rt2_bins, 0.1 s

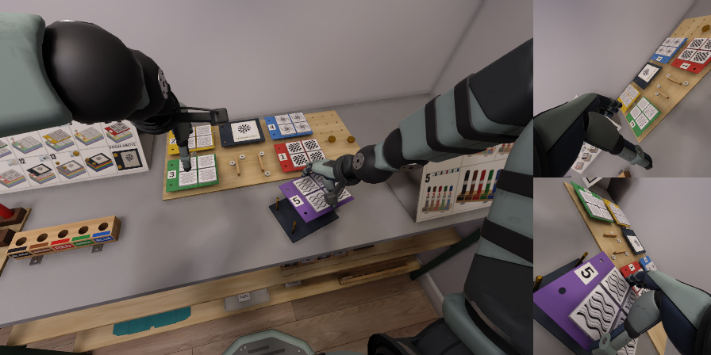R 454 -220 881, -2 1 -100, 95 30 -2, 81, tips 12 -20 98, 18 96 100, 3 98 101, -13 108 93. L 476 60 1069, 0 0 -100, -100 0 0, 81, tips 13 10 103, 18 -89 104, 3 -89 105, -11 -90 102. Base. Camera 129 -17 1374, 62 -13 -77, -21 -98 0

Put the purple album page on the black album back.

0 126 136 127 124 124 130 0 128 128 128 128 128 128 128 128 128 128 128 128 128 128 128 128 128 128 0 128 128 128 128 128 128 128 128 128 128 128 128 128 128 128
